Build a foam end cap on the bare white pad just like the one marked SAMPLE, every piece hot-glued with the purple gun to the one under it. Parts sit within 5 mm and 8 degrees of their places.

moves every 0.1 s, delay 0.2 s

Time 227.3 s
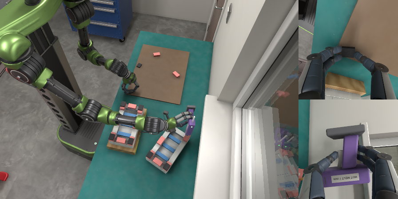C557 R558775397594500534500400500042t500468645i512529646m488525646e422765403 L470818474502599488599500514029t500523644i512476646m488478646e392787535

R499495500t500505500m500497500 L500462501t500501500i500500501m500499500
R499491500t500505499i500498500 L501443501500499499500i500499500
R499485500i500498500m500497499 L505430502499497498500i500501500m500501500
R498480502t500505499 L510426503499494498500
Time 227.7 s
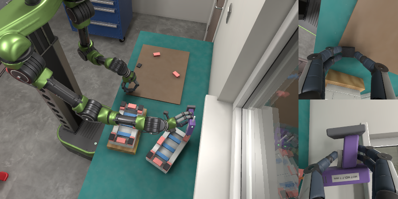C557 R558775398594500534500400500045t500466645i512530647m488526646e422765403 L470815474502599488599500514030t500523645i512476646m488477647e393788534

R498475507 L522429507498490497500t500499500
R497473515 L533435511497485496500t500498500
R496477524 L545446515496481494500t500499500
R495483531i500498500 L553456518496478493500
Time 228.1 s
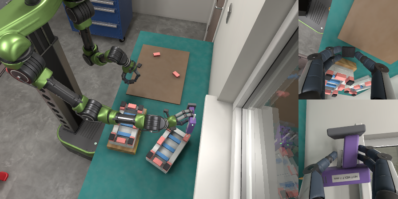C557 R558769398594500534500400500047t500465645i512530647m488527646e423765403 L474788475506599486598497520031t500524645i512476646m488477647e405789523

R495489536 L560466520496477493500
R495491538m500497500 L563472521497476494500
R494494538 L566478522498477497500
R494495537 L568482522499478499500m500500499
